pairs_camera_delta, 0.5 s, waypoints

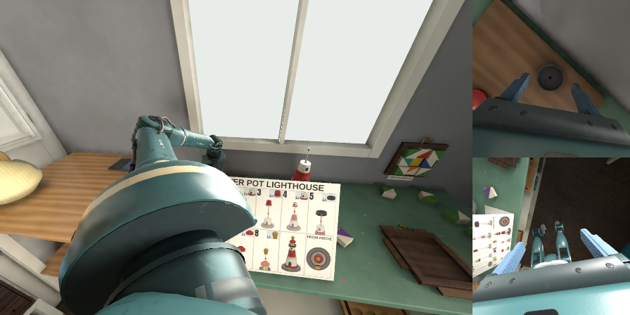R 383 136 48, 0 85 52, 42 47 -78, 110. L -124 71 858, -12 64 76, 93 -19 31, 84. Base. Head 65 31. Camera 583, 0 -85 -52

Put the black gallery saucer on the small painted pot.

R: position x=+0 y=+0 z=+0 | L: position x=-2 y=+43 z=+32 | base forward=+0 left=+0 turn_left=+0.0
